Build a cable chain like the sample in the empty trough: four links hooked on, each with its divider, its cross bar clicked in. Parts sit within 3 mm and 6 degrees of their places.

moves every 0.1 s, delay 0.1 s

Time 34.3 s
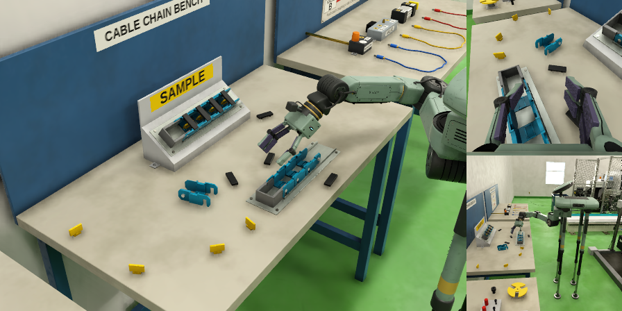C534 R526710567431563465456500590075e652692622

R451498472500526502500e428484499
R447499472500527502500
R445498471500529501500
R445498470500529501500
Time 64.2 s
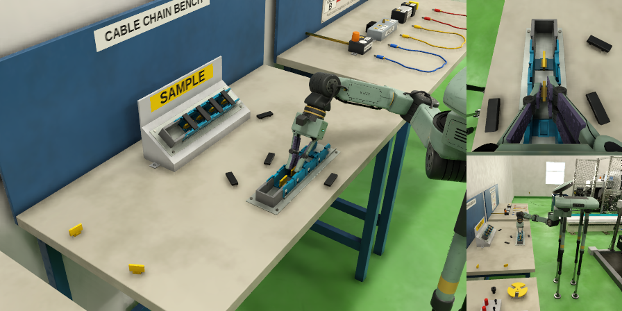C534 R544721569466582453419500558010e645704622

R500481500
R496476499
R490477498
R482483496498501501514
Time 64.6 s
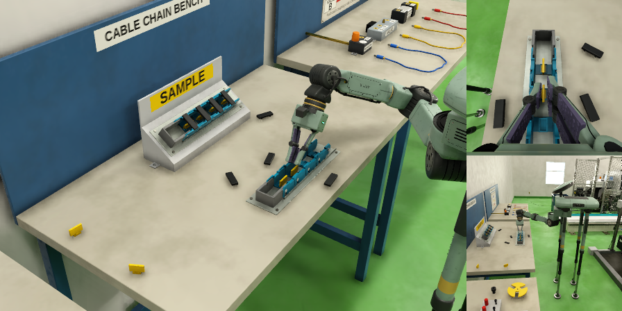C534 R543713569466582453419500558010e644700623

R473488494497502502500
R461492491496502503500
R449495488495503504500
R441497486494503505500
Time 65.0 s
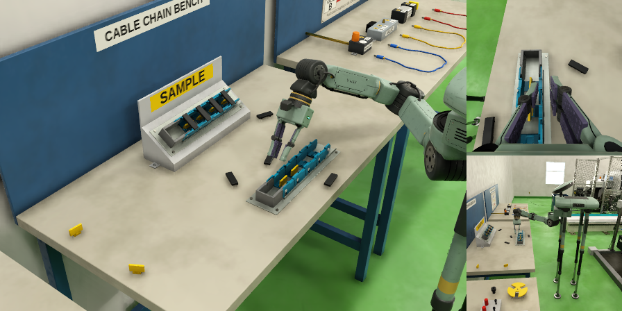C534 R529708565463578450420501560024e633696623

R436498486494504506500
R434499485494504506500
R432500485494505506500
R433500485494505506500
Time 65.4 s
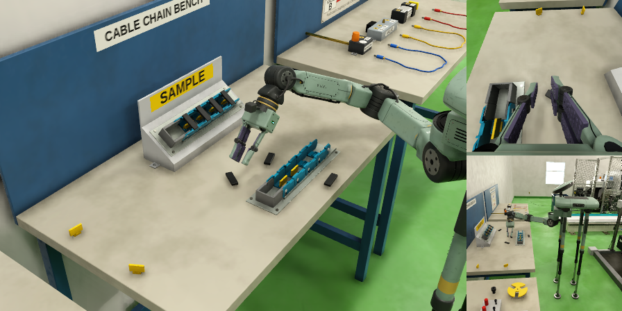C534 R501707559455571445423501564024e612697619

R438500487495504506500
R447500488496504506500
R461500491497503504500
R477499495498502503500
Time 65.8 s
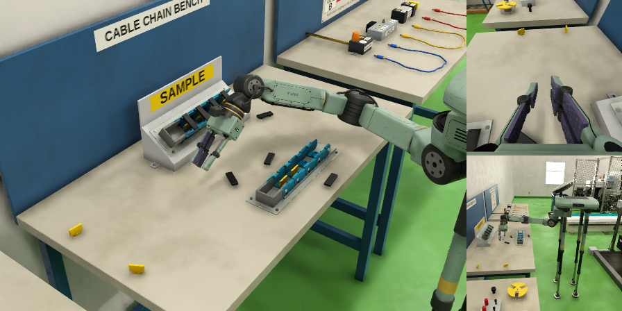C534 R477708553448563443426501567024e593698611

R490500499
hold
R500500501
hold
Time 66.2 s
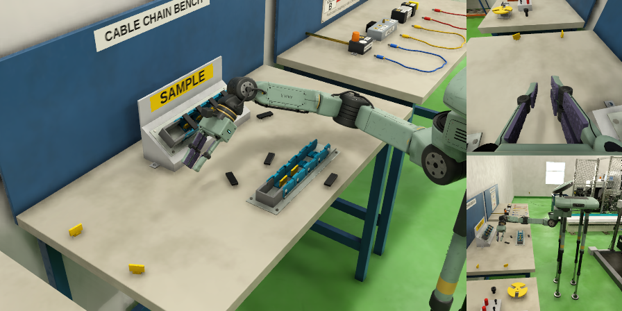C534 R473707552446562442427500568024e589698608

B500501500
B501504500
B502509500
B504515500
B505520500
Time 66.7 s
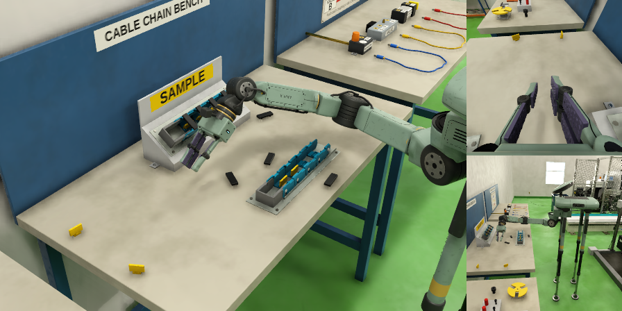C534 R471707552446562443427500568024e588698607

B505525500
B506528500
B507531500
B508535500
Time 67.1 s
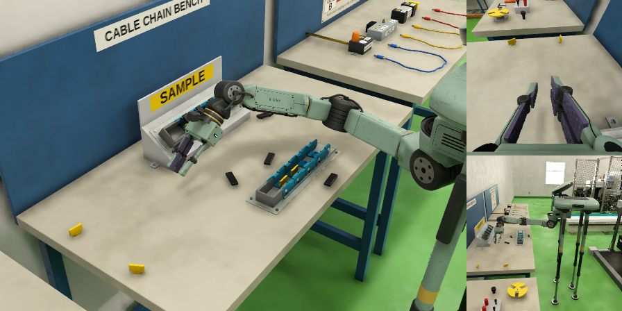C534 R462707546446562443427500568024e579698602

B509538500
B510540500
B510542500
B509542500
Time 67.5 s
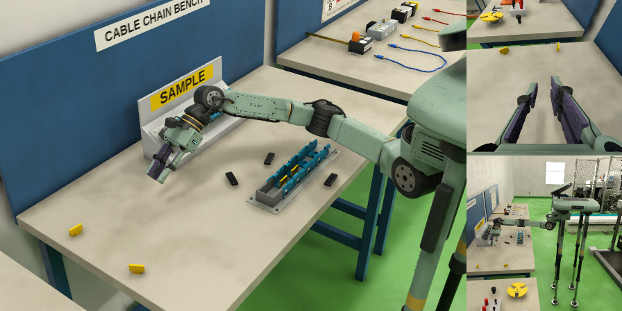C534 R448707538446562443427500568024e564698594

B509543500
B510543500
B510541500
B510541500
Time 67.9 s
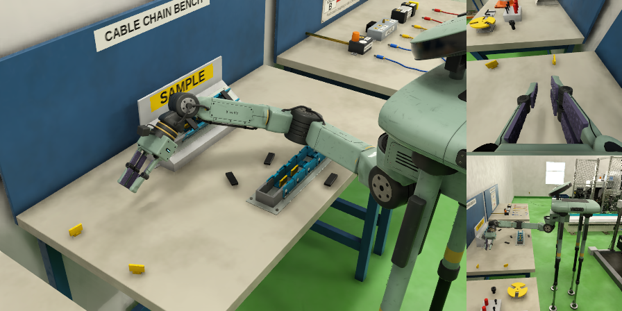C534 R432707528446562443427500568024e548698584

B509539500
B508536500
B507532500
B507529500
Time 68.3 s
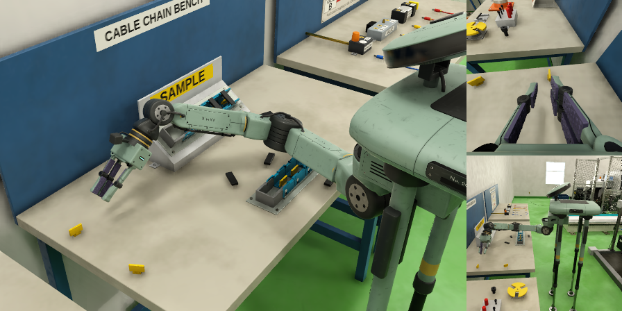C534 R417707519446562443427500568024e533698575

B506525500
B505522500
B504517500
B503512500
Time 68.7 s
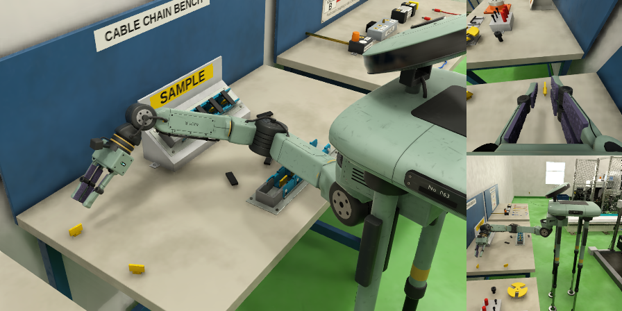C534 R407707513446562443427500568024e523698569

B501506500
hold
hold
hold
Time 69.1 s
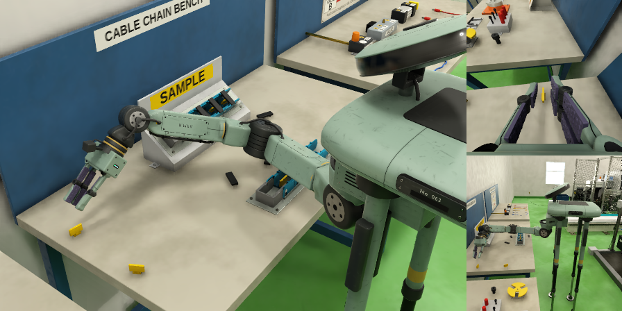C534 R404707511446562443427500568024e520698567

hold
hold
hold
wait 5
R498505498503500497500
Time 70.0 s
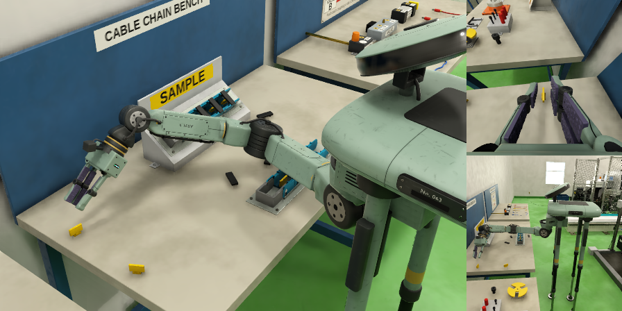C534 R404707511446562443427500568024e520698567

R496511495506500494500
R494517492510500491500
R493521491512500489500
R494522492511500490500
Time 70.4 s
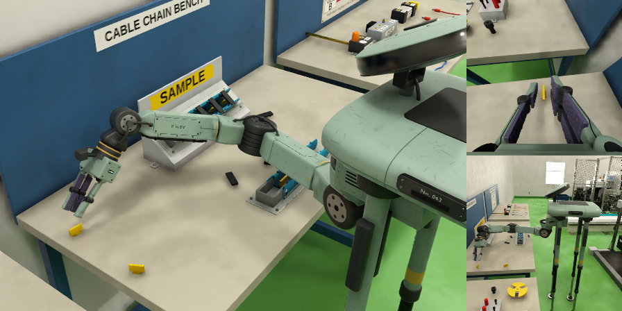C534 R402713509453573450427500568024e516694564

R495521495509500492500
R497519497
R499515498
R501508500
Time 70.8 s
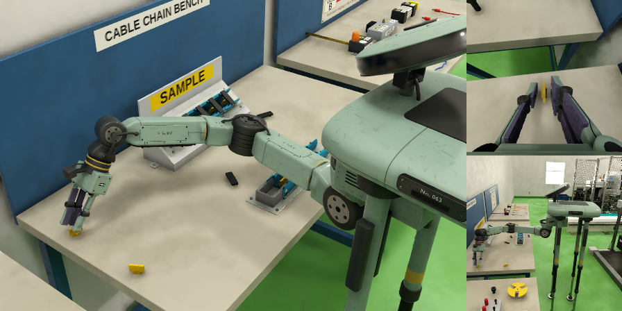C534 R400722506461582458427500568024e509689558

hold
R500500500
R500500500501500500476
hold
hold
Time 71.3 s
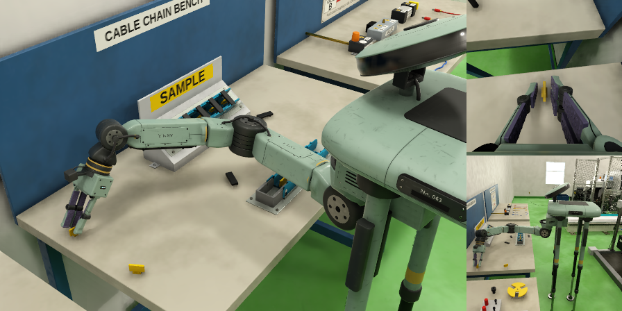C534 R400723507461582458427500568024e509690559

hold
hold
hold
hold
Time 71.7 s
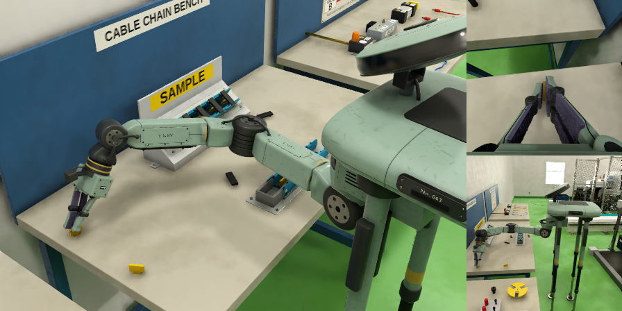C534 R400723507461582458427499568005e509690559

hold
hold
hold
R500488501
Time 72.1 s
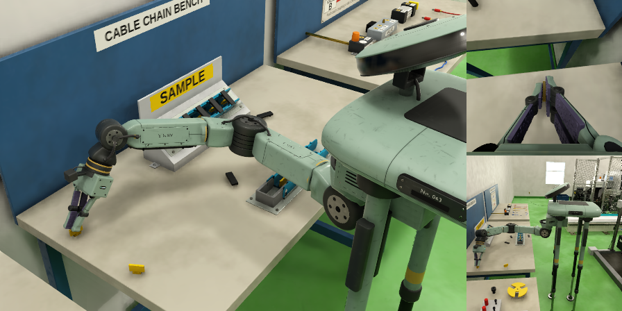C534 R400723507461582458427499568004e509690559

R504475502
R516469508
R529471514
R544477522499499499500
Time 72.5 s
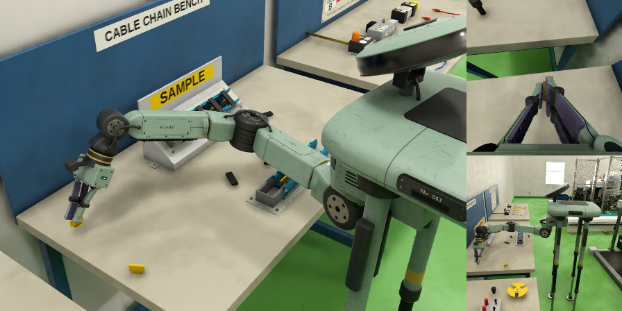C534 R403714508460582459427499568004e511686560

R554485526499498499500
R559492529499498499500
R559497529500498499500
R560499529500498499500
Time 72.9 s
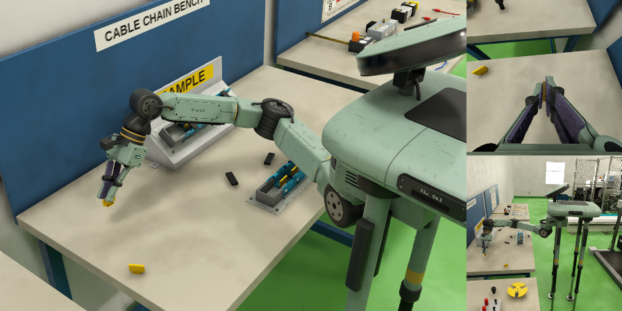C534 R424707518460582458426499567004e530685572

R559499528499497499500
R560500529
R560500530500498499500
R560500530500498499500
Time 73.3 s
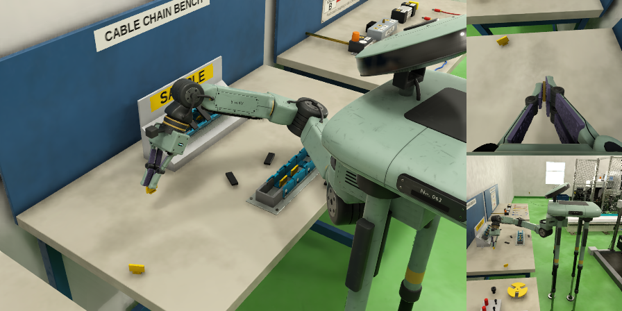C534 R450706531461581456425499566004e555689581

R559500528
R560501529500498498500
R560500529500497498500e549517493
R560500529e548518490
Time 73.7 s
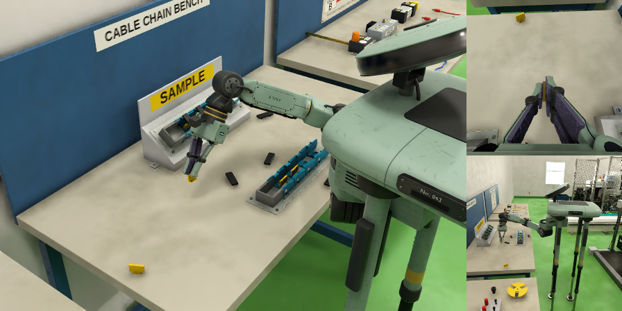C534 R476706543462582456423499564004e580695581

R560500529500498499500e548515487
R559500529500498499500e546512484
R560499529500498499500e546507481
R559500528500498499500e549495478
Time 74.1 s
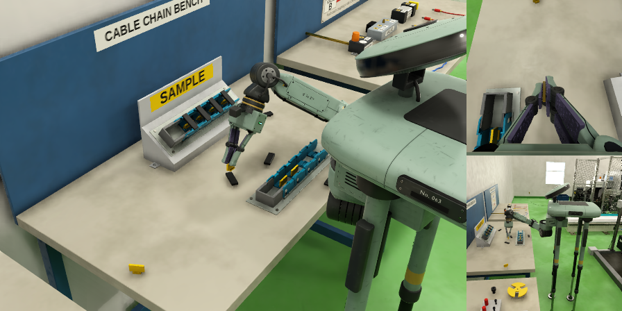C534 R502706556464582455422499562004e601702575

R560500529500498499500e552482474
R561500530500498499500e551471470
R559500529500498499500e547464468
R555500526500498499500e537463469
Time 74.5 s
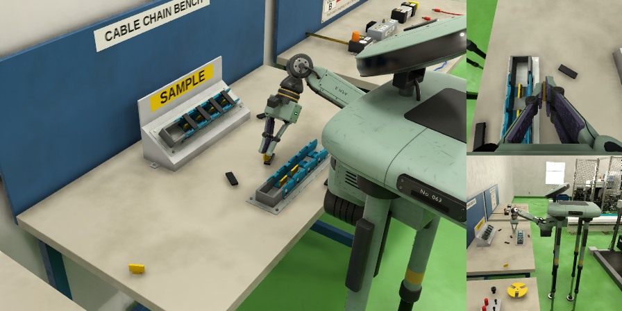C534 R527706568465582454420500560004e622697564

R548501523e528470473
R540502520500499500500e519478479
R531502516e512479484
R520507510e508483488
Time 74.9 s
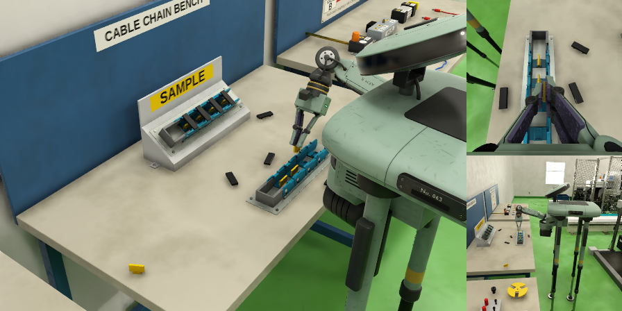C534 R548706578466582453419500559004e635684553

R510510504e504493494
R503508501e502500498
hold
hold
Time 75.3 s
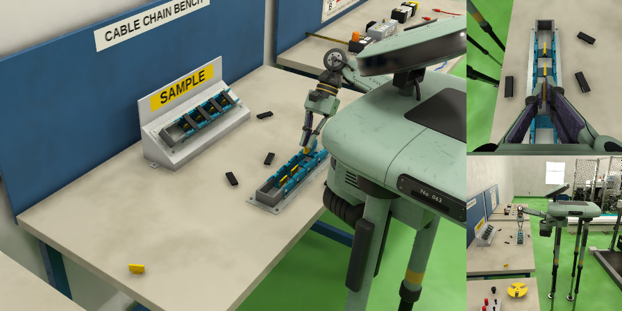C534 R554709581466582453419500559004e638681549

hold
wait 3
R500506501
R500513501
R500515501
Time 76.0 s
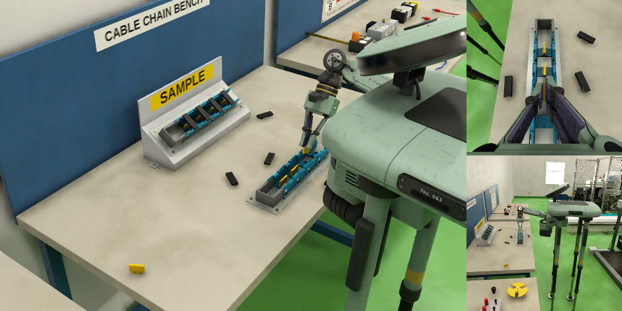C534 R554710581466582454419500559004e638681549

R500513500
R500511500
R500510500
R500508500
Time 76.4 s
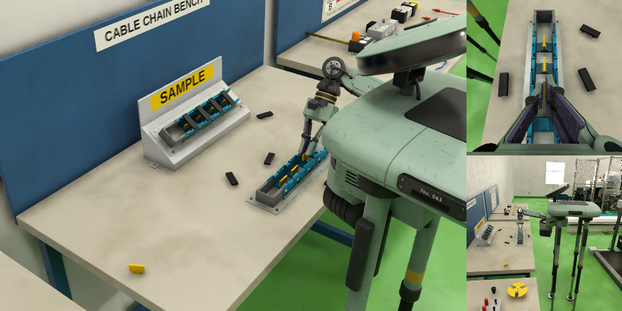C534 R553716581466582453419500559004e638685549

R500506500
R500505500
R500505500
R500504500
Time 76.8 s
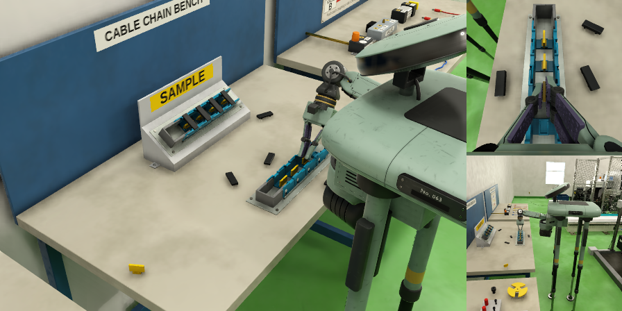C534 R553719581466582453419500559004e639686549

R500503500
R500503500
hold
hold
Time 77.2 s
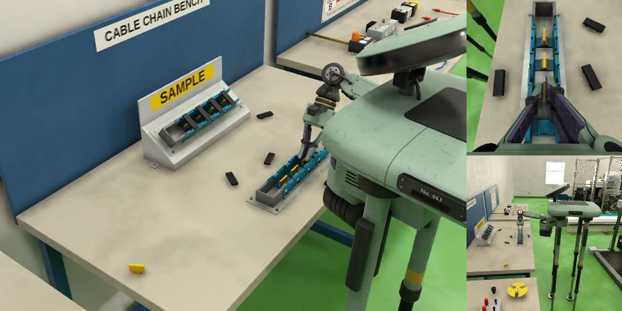C534 R553721581466582453419500559004e639687549

R500500500500499500510
R500500500500499500504
hold
hold
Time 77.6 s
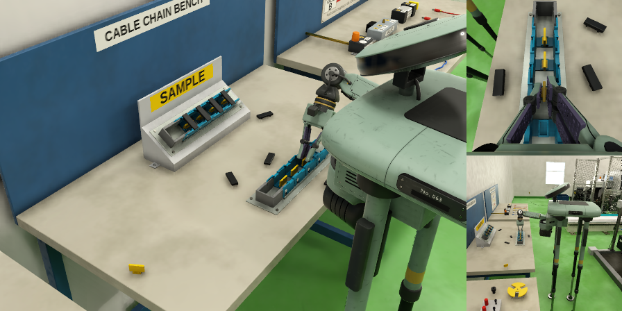C534 R553721581467582453418500558012e639687549

R500498500
R500488500
R499478500
R495476497501501499500e498482500
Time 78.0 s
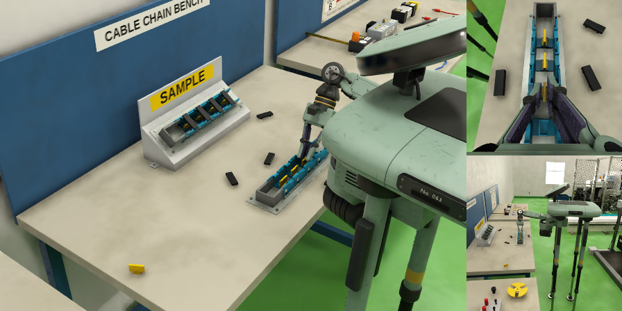C534 R553719581467582453418500558010e639686549

R490481494502503498514
R481487490503504497500
R472492486505506496500
R462495480507508495500
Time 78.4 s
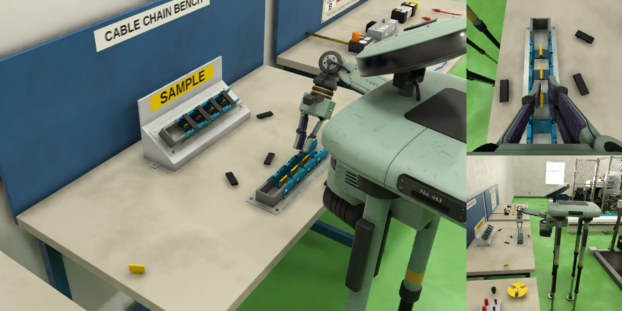C534 R549710579467584457421500561016e637679550

R454496475508510493500e485469507
R447498471508511492500e474460512
R445500470509512491500e466460516
R442501468509512491500e455475527
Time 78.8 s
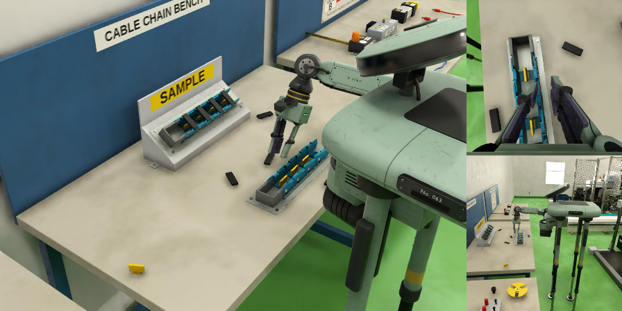C534 R530709569472591471430501571024e630666553

R444501467507512492500e448495536
R445501464505513494500e442502537
R447501460503514497500e440503531
R450501456501514500500e442505525
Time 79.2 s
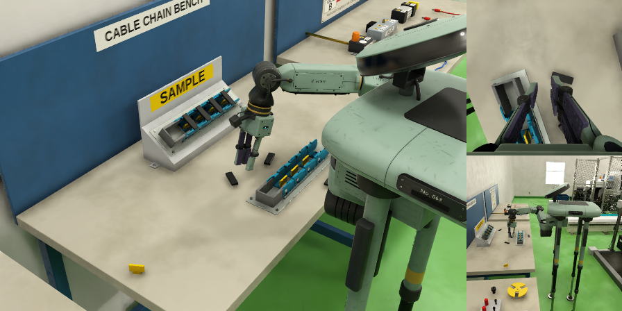C534 R506709554480597486444501583024e607659567

R454501453499513503500e447500516
R456501450498514506500e450501512
R458501448497514508500e453500508
R460500446496514511500e453504506
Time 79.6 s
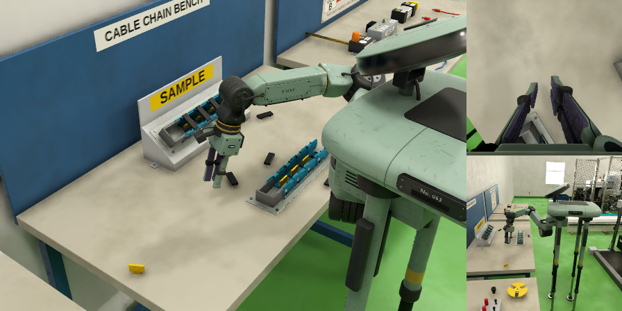C534 R485710534476597490462500593024e583659575

R463500446496514513500e455502502
R464500443497514516500e451502499
R466500442497514518500e444503494
R468500441497514519500e436508491
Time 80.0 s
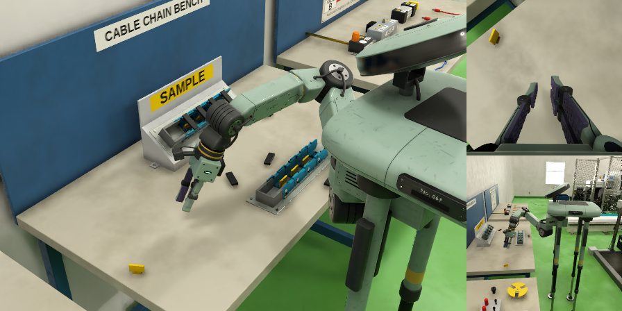C534 R469710511457590493482499598024e562659575

R470500442498514520500e428506482
R472500445500514520500e421508472
R475499447500513520500e422504461
R481499459501510516500e441497462
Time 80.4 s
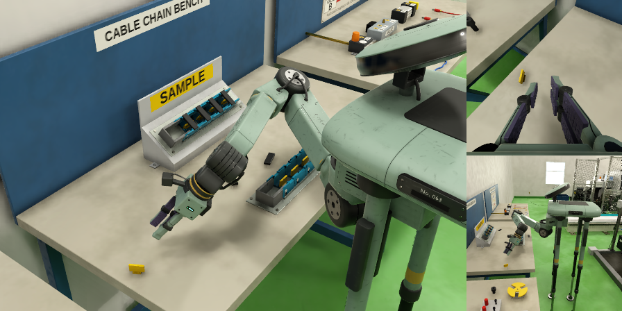C534 R456710485434575503503499600024e531662567

R488499473501506512500e460501469
R494500486501503507500e478505484
hold
hold
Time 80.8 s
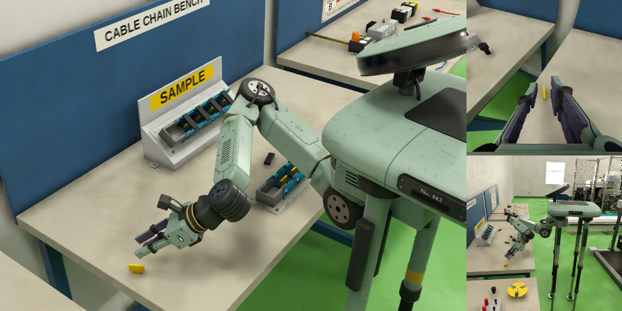C534 R450710472422562511514500599024e512662554

hold
hold
hold
hold
R497503501499500496500
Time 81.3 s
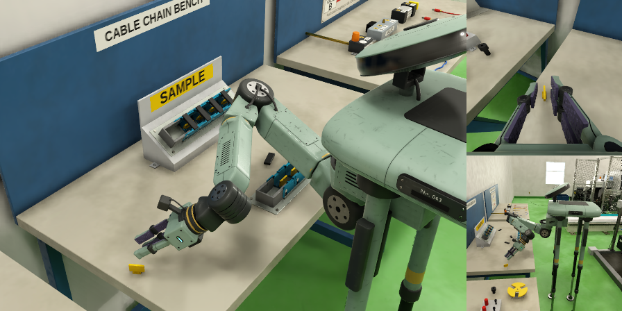C534 R450710472422561511514500599024e511662554

R494508501499499491500
R491513502498499487500
R489517502498498484500
R490518501498498485500
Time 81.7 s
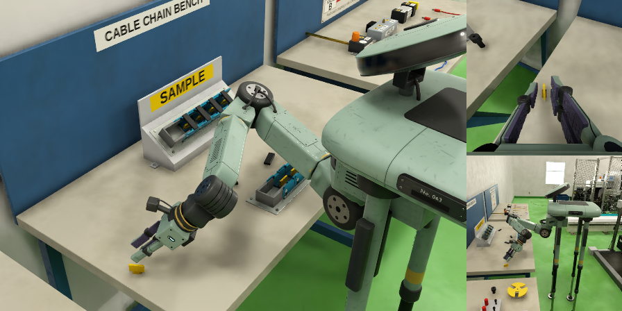C534 R447714473432573509513500599024e511664555

R492519501498498488500
R495517501499499493500
R498514501
R500508500
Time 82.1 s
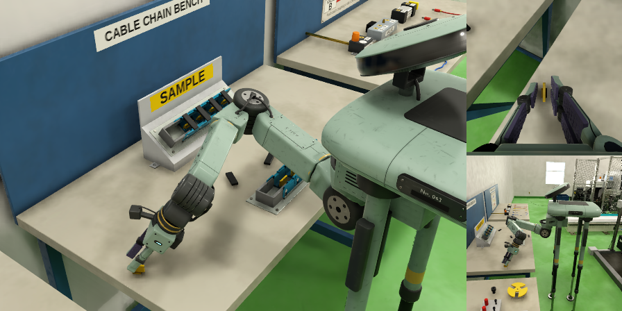C534 R444722473443582506511500599024e509669555

R501503500
hold
R500499500500500500476
hold
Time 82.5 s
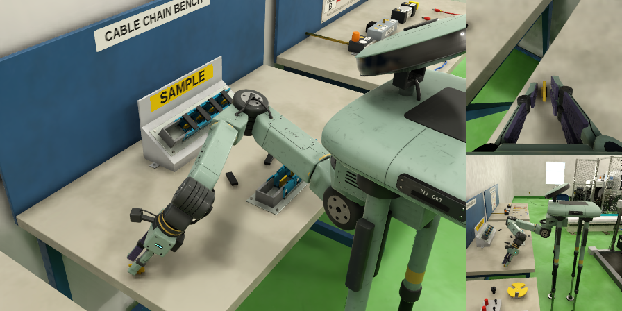C534 R444723473443582506511500599024e509670555

R500500500
hold
hold
hold
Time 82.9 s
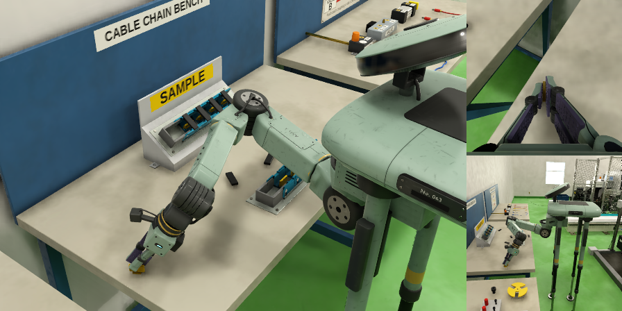C534 R444723473443582506511500599005e509670555

hold
hold
hold
hold
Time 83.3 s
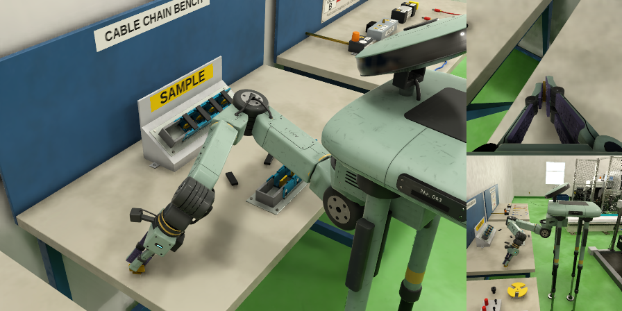C534 R444723473443582506511500599004e509670555

R500488501
R502475503500502500500
R510470514500506498500
R518473526500511496500
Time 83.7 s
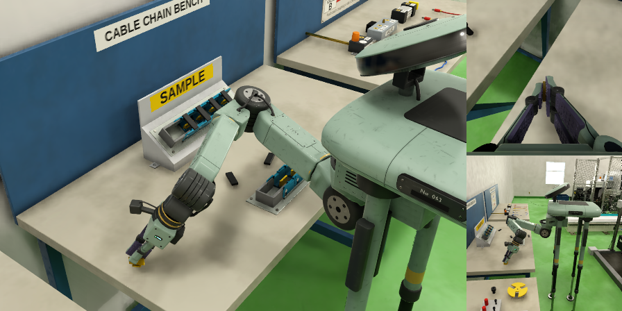C534 R445716474443582507513500599004e510667555

R526479539499517495500
R533486548498522494500
R537492553498524493500
R537496554498524493500
